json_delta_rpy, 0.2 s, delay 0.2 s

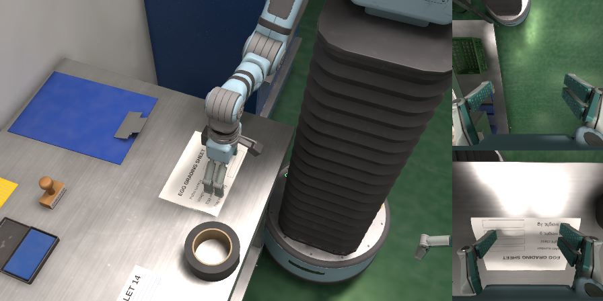R 418 -263 32, 1 0 -100, 100 0 1, 109. L 552 213 194, 0 0 -100, 0 100 0, 120. Camera 965 -44 938, -54 -21 -81, -37 93 0

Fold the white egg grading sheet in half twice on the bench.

{"right": {"position": {"x": 0.8, "y": -3.9, "z": 1.1}, "grip": 0.82}, "left": {"position": {"x": -0.1, "y": 0.0, "z": 0.0}}}
